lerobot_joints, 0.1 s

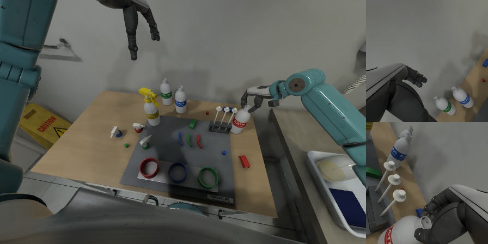R joints 61 38 -48 89 62 -69 0, 582 -197 994, 0 0 -100, 81 59 0, 19, tips 15 29 124, 22 63 125, 4 63 125. L joints 92 43 -45 111 69 -102 43, 496 200 1257, 10 -3 -99, -97 22 -11, 96, tips 15 12 123, 21 -106 124, 4 -106 125. Torso joints 347. Base. Camera 129 15 1397, 61 12 -78, 20 -98 0
{"right_j1.pos": 61.4, "right_j2.pos": 38.3, "right_j3.pos": -48.0, "right_j4.pos": 88.6, "right_j5.pos": 61.7, "right_j6.pos": -69.3, "right_j7.pos": 0.4, "right_grip.pos": 19, "right_thumb_x.pos": 14.8, "right_thumb_y.pos": 29.3, "right_thumb_z.pos": 123.8, "right_index_x.pos": 21.7, "right_index_y.pos": 62.8, "right_index_z.pos": 124.9, "right_middle_x.pos": 4.1, "right_middle_y.pos": 63.1, "right_middle_z.pos": 124.7, "left_j1.pos": 92.1, "left_j2.pos": 43.4, "left_j3.pos": -45.0, "left_j4.pos": 110.7, "left_j5.pos": 68.7, "left_j6.pos": -101.7, "left_j7.pos": 42.6, "left_grip.pos": 100, "left_thumb_x.pos": 15.2, "left_thumb_y.pos": 12.0, "left_thumb_z.pos": 123.1, "left_index_x.pos": 21.2, "left_index_y.pos": -105.7, "left_index_z.pos": 124.2, "left_middle_x.pos": 4.1, "left_middle_y.pos": -106.2, "left_middle_z.pos": 125.3, "t1.pos": 347.4, "forward.pos": 0.0, "left.pos": 0.0, "turn_left.pos": 0.0}

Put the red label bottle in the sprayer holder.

{"right_j1.pos": 62.0, "right_j2.pos": 38.3, "right_j3.pos": -47.8, "right_j4.pos": 88.8, "right_j5.pos": 62.0, "right_j6.pos": -70.1, "right_j7.pos": 0.6, "right_grip.pos": 4, "right_thumb_x.pos": 16.9, "right_thumb_y.pos": 40.8, "right_thumb_z.pos": 120.8, "right_index_x.pos": 21.1, "right_index_y.pos": 54.8, "right_index_z.pos": 122.3, "right_middle_x.pos": 4.2, "right_middle_y.pos": 59.2, "right_middle_z.pos": 124.0, "left_j1.pos": 92.1, "left_j2.pos": 43.4, "left_j3.pos": -45.0, "left_j4.pos": 110.8, "left_j5.pos": 68.7, "left_j6.pos": -101.7, "left_j7.pos": 42.6, "left_grip.pos": 100, "left_thumb_x.pos": 15.2, "left_thumb_y.pos": 12.0, "left_thumb_z.pos": 123.1, "left_index_x.pos": 21.2, "left_index_y.pos": -105.7, "left_index_z.pos": 124.2, "left_middle_x.pos": 4.1, "left_middle_y.pos": -106.2, "left_middle_z.pos": 125.3, "t1.pos": 347.4, "forward.pos": 0.0, "left.pos": 0.0, "turn_left.pos": 0.0}
